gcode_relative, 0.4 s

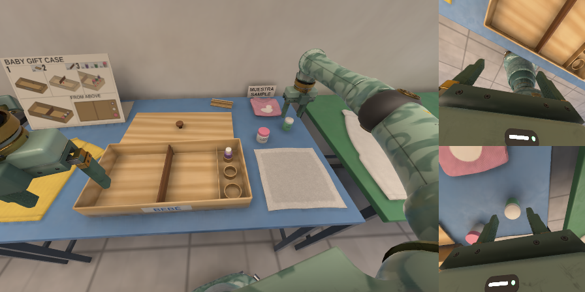R 606 -496 84, 0 0 -100, -24 -97 0, 60. L 381 198 232, 1 0 -100, -1 -100 0, 110. Base. Head -18 48. Camera 173 -24 496, 64 -21 -74, -31 -95 0

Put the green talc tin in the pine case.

T1 G91 G1 X-0.1 Y-0.1 Z-31.2 A0.1 B0.1 C0.0 S55.6
